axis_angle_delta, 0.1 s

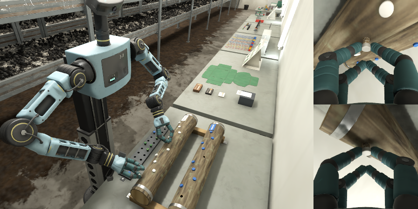R 392 -235 138, 84 36 -41, -53 71 -47, 10, tips 19 -12 130, 19 14 130, -19 5 130, -19 -5 130. L 419 2 151, 61 -35 -71, 67 71 22, 10, tips 18 14 130, 19 -12 130, -19 -4 131, -19 6 131. Base. Camera 720 -733 898, -38 74 -55, 88 47 3

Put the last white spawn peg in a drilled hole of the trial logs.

right position: 0.3 0.0 -0.2; rotation: -0.12 0.98 -0.17 0.1; gripper: 0.0; thumb: 0.0 1.1 -0.5; index: 0.0 -1.6 -0.7; middle: 0.0 -1.4 -0.7; ring: 0.0 1.4 -0.7
left position: 0.2 0.0 -0.5; rotation: 0.02 0.99 0.12 0.2; gripper: 0.0; thumb: 0.0 -0.9 -0.3; index: 0.0 1.5 -0.7; middle: 0.0 1.8 -1.0; ring: 0.0 -1.7 -0.9
base: 0.0 0.0 0.0
